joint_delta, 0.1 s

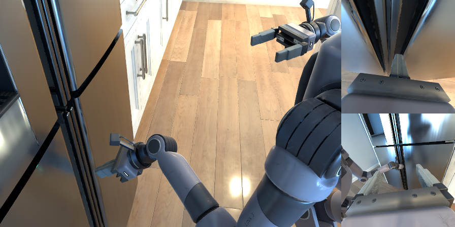R joints 17 21 -9 129 -92 68 -33, 374 -58 898, 20 97 -10, 98 -20 0, 94. L joints 2 13 -1 102 152 67 52, 485 423 620, 58 58 -58, 70 -71 -1, 0. Torso joints 200. Camera -78 607 1275, 63 -47 -62, -60 -80 0

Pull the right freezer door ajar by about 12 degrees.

L517515500477516493503501
